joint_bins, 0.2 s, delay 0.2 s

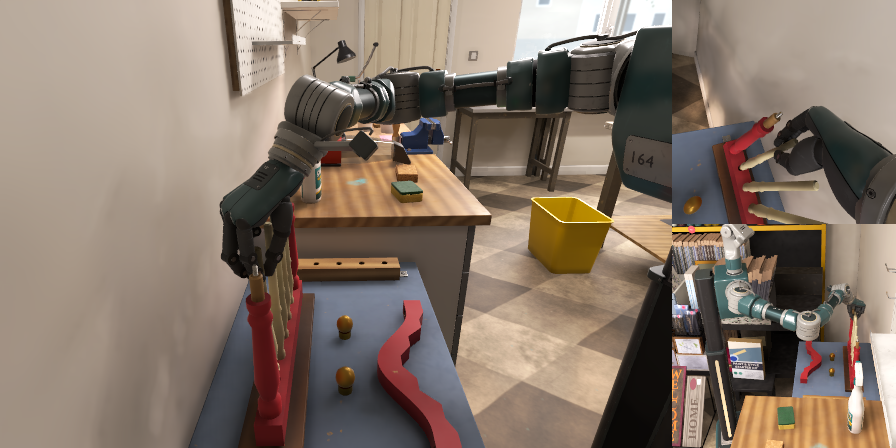R joints 80 41 -80 95 62 -59 29, 636 -68 1032, 7 0 -100, 88 47 6, 4, tips 15 37 124, 24 54 125, 7 57 125, -10 43 56, -22 42 50. Torso joints 745. Base. Camera 653 389 1295, -23 -88 -41, -97 25 -1

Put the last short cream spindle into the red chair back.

129 128 123 128 127 133 130 0 126 127 129 128 128 128 128 128 128 128 128 128 128 128 128 128 128 128 128
